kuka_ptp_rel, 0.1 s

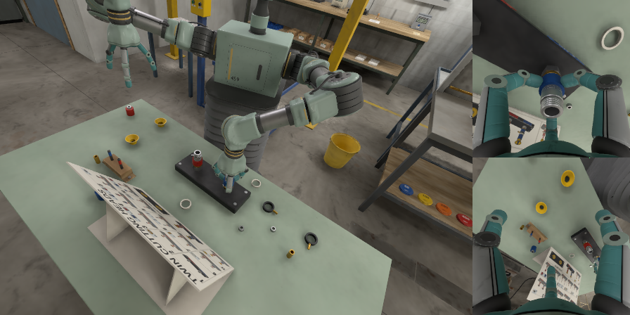R joints 123 69 -90 120 -119 143 90, 345 -350 310, 0 0 -100, 0 100 0, 142, tips 0 -82 147, 71 41 147, -71 41 147. L joints 107 18 -123 101 -97 71 -169, 478 73 69, 0 0 -100, -71 70 0, 31, tips 0 25 132, 20 -11 132, -21 -11 132. Torso joints 347. Base. Camera 955 161 685, -70 -11 -71, -29 95 13

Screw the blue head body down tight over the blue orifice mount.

L: PTP_REL {A1 -0.15, A2 0.31, A3 0.02, A4 0.21, A5 -0.20, A6 -0.30, A7 0.73}
L: GRIP(16.4)
L: SET_thumb({thumb_x 0.0, thumb_y 7.1, thumb_z 5.9})
L: SET_index({index_x 9.0, index_y -4.8, index_z 9.1})
L: SET_middle({middle_x -8.5, middle_y -5.2, middle_z 8.1})
